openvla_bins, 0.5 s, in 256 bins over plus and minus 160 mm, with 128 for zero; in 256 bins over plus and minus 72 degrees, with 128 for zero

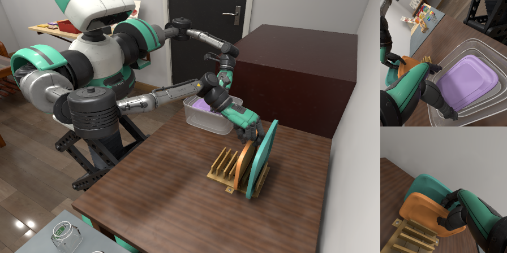R 187 44 751, 23 86 45, 84 6 -54, 22, tips 15 28 125, 24 65 125, 6 65 125, -10 40 66, -21 39 60. L 128 -104 1043, 13 83 54, 50 -53 69, 96, tips 15 21 119, 21 -113 121, 4 -115 121, -13 -114 117, -28 -111 97. Base. Camera 1427, 0 -81 -58

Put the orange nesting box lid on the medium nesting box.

128 128 128 128 128 128 32 128 133 128 128 125 128 128 124 128 128 128 128 128 128 128 122 122 129 129 126 132 255 128 121 132 127 143 134 128 135 131 128 135 131 128 138 135 128 128 128
